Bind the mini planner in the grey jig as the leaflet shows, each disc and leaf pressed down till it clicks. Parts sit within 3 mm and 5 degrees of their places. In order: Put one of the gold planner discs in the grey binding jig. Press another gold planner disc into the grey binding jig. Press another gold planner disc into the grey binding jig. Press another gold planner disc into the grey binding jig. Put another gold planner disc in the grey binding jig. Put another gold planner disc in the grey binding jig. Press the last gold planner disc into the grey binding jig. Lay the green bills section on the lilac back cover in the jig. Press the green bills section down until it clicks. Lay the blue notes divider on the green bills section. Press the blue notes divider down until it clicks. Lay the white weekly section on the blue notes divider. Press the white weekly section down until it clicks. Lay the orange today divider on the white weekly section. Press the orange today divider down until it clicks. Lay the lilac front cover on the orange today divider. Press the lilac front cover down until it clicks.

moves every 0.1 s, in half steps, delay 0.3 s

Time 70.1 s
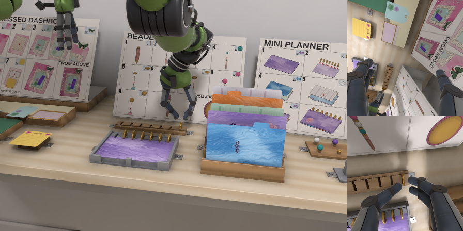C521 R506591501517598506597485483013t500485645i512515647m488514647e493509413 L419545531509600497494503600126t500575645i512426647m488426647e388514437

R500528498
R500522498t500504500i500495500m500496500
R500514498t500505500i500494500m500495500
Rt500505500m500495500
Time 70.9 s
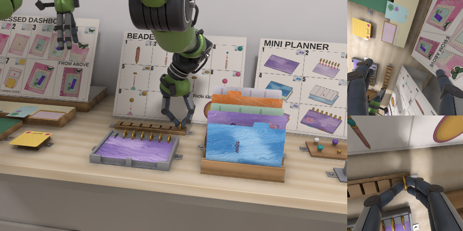C521 R506597501517598506597484482003t500489646i512509647m488510647e494507416 L419545531509600497494503600126t500575645i512426647m488426647e388514437

Rt500523486i500482490m500482490
R500496498t500529481i500477487m500477487
R500488498
R497478496t500526483i500477487
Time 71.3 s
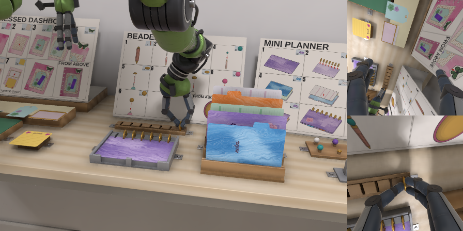C521 R506597501517598506597484482000t500491645i512507647m488508646e494507416 L419545531509600497494503600126t500575645i512426647m488426647e388514437

R486462492
R469452486t500526484
R436452471
R405460459
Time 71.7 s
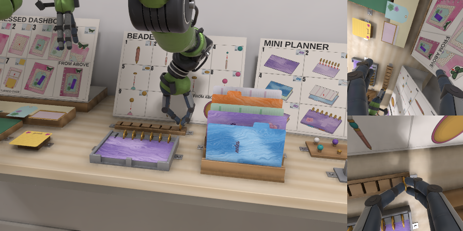C521 R506595501517598506597485482000t500493644i512507646m488508646e494507416 L419545531509600497494503600126t500575645i512426647m488426647e388514437

R380474449
R367486444
R361496441
R358502439
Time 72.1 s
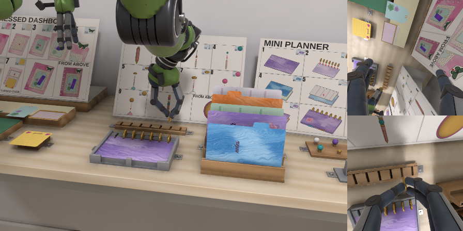C521 R496588497517598506597484482000t500493644i512507646m488508646e489512408 L419545531509600497494503600126t500575645i512426647m488426647e388514437

R373510445
R394518455
R427522467
R453522478
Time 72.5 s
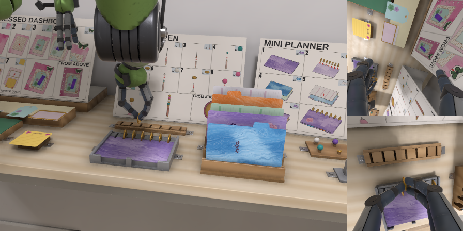C521 R473588487517598506597484482000t500493644i512507646m488508646e482517396 L419545531509600497494503600126t500575645i512426647m488426647e388514437

R475514488
hold
hold
hold
